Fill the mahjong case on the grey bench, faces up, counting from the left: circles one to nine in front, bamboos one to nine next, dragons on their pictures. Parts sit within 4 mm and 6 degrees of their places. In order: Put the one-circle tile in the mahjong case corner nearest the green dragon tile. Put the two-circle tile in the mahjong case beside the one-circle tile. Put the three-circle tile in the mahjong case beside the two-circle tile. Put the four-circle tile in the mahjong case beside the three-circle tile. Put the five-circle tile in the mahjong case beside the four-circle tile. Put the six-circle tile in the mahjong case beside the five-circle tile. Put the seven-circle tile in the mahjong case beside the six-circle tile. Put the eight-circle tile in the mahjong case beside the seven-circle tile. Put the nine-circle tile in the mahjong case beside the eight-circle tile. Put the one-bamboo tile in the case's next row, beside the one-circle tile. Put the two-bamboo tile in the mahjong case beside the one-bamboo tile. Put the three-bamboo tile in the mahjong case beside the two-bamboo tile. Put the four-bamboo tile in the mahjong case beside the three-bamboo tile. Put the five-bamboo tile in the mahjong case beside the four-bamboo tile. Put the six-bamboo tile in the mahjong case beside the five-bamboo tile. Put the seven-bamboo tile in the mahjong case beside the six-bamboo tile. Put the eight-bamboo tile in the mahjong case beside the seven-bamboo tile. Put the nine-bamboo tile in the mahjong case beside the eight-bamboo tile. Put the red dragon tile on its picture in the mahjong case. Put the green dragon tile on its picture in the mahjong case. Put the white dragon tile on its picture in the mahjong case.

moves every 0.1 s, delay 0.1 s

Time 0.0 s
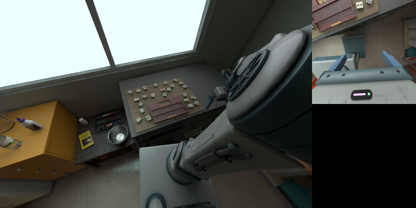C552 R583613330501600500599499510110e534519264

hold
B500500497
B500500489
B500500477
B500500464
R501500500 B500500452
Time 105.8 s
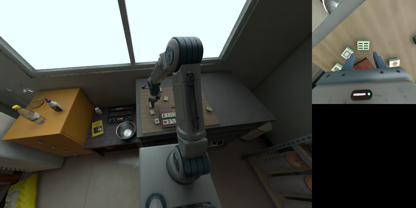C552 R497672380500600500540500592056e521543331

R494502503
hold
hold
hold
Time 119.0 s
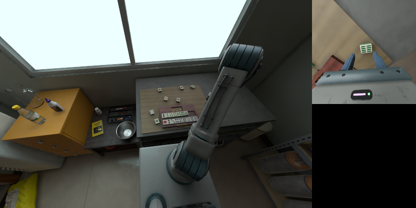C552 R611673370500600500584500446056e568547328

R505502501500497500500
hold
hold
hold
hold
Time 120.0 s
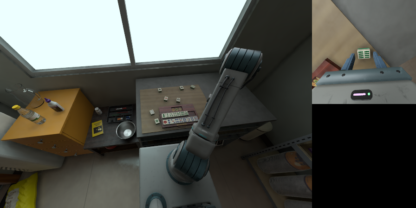C552 R613678371500600500586500450056e572552330

R500504500500500500460
R500501500500500500460
R500501500500500500490
R500501500500500500490
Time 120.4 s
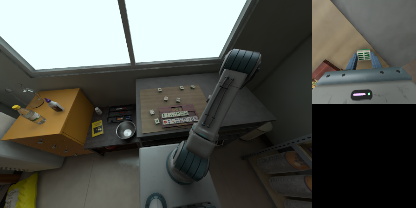C552 R613680371500600500586500450039e573553331

R500499500500500500490
R500488500
R498476499500501500500
R488472497500507500500
R476478494500514500500
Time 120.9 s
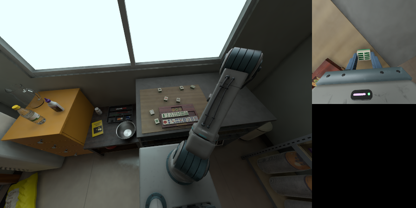C552 R612675371500600500586500449039e571550329

R459485491500525500500
R446489488499533500500
R439494486499538501500
R439498487499538501500
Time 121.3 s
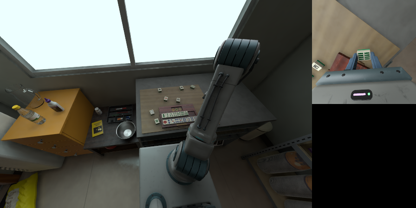C552 R598668368500600500566500425039e558542326

R446504487500534501500
R454507489500528500500
R467509492500521500500
R479507496499514500500
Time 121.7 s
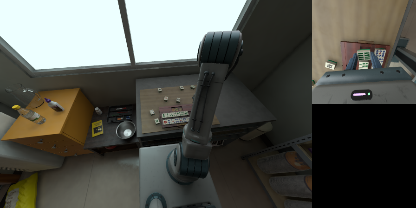C552 R576669363500600500525500403039e544537324

R490506498
R497505500
R500503500
hold
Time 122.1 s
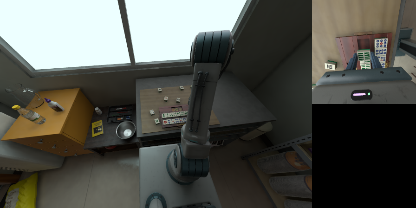C552 R570672362500600499513499401039e540538325

hold
R500506499
R500511498
R500513498
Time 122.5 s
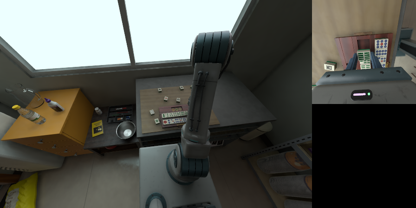C552 R570673362500600499513499401039e540538326

R500510500501501500500
R499509500
R498507500
R498504499
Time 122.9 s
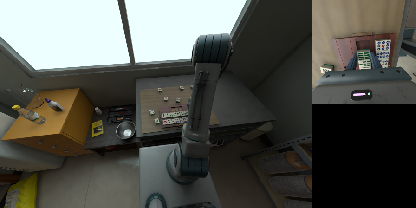C552 R570678362500600500512500401039e542541329

hold
hold
hold
R500500501500500500510
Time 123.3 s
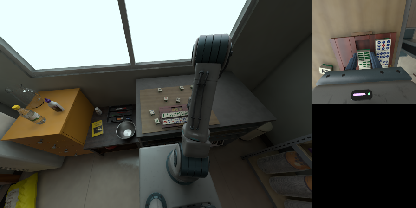C552 R570678361500600500512500401039e543541329

R500500501500500500507
hold
hold
R500499499
R500490499
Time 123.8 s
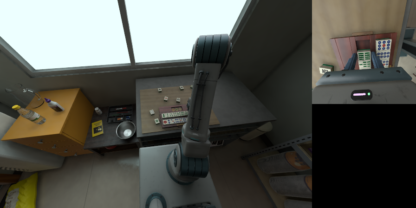C552 R570678362500600500512500401046e542541329

R500481502500499500504
R503478513500496500500
R508482527500492500503
R515489547500486500500
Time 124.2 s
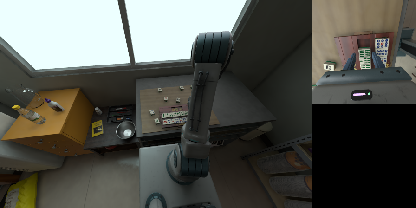C552 R570672363500600500514500401050e540538326

R519495561500481500503
R521500570500479500500
R521500572500479500500
R521499571500479500500
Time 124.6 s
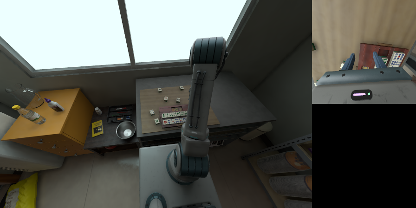C552 R577670385500600500537500407056e543546335

R521499571501478500500
R521501570501478500500
R521502568501479500500
R519506562501482500500
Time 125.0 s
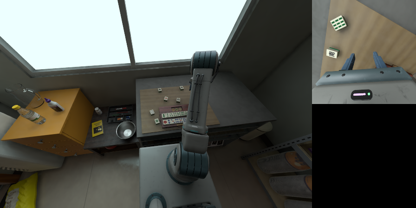C552 R586669414500600499563500422056e551563347

R517509554501485500500
R512510540501488500500
R508508527501492500500
R504504514501496500500
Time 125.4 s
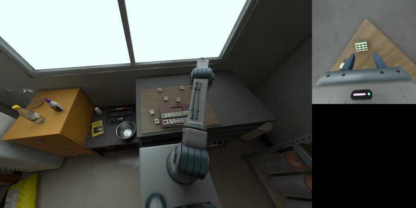C552 R592672435500600499578500438056e559589357

hold
R500500501
hold
hold
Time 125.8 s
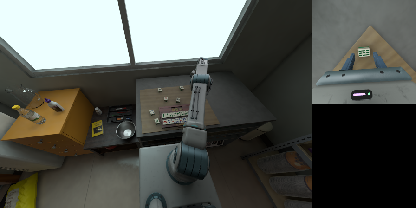C552 R593674438500600500580500440056e561596358

hold
R499508499
R499516498500499500500
R499518499
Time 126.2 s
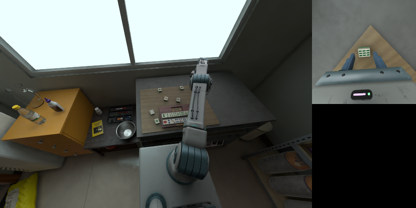C552 R593675438500600500580500440056e561596358

R500512500500500500493
R500507500
R500504500500500500460
R500501500500500500460
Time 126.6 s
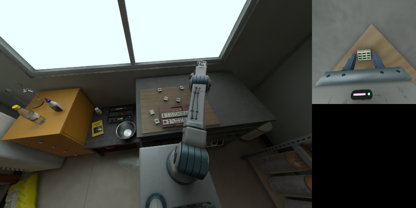C552 R593680438500600500581500441039e561599359

R500501500500500500490
R500501500500500500490
R500498500500500500490
R500487500
R500475498
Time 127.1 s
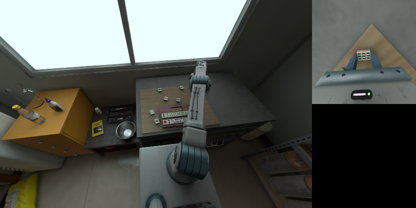C552 R593680438500600499581500441039e561599359

R498472488501504500500
R495478474500508500500
R492485459500512500500e480436483
R490489449499515500500e478437478
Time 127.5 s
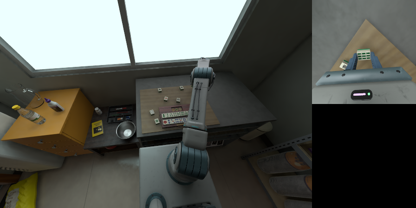C552 R592670432500600500576500435039e559585356

R488493441499518500500
R487497435499520500500
R487500431499521500500
R486501429499522500500
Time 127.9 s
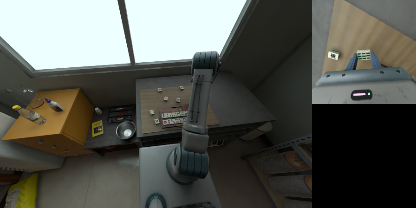C552 R587668408500600501558500418039e551561346

R486501429499522500500
R486501429499521501500
R487502434499520501500
R489506442499518500500
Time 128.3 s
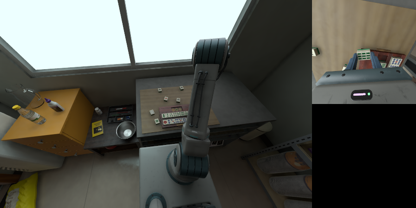C552 R581668380500600501531501405039e545545334

R491508455499514500500
R494508469499509500500
R497506483499505500500
R499506493
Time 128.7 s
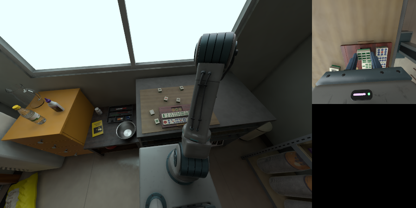C552 R578671364500600500514500401039e544539327

hold
R501502500
hold
hold
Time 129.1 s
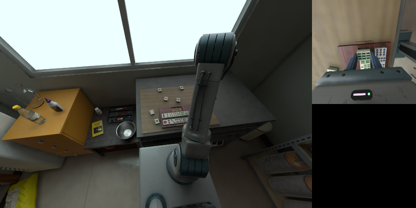C552 R578672363500600500513500401039e544539327

hold
R499504500
R498509499
R498509499
R498506499
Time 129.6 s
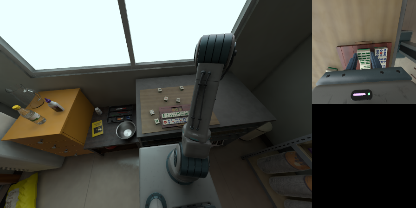C552 R578675362500600500513500401039e544540328

R499504500
R500505500
R501507501
R501508500
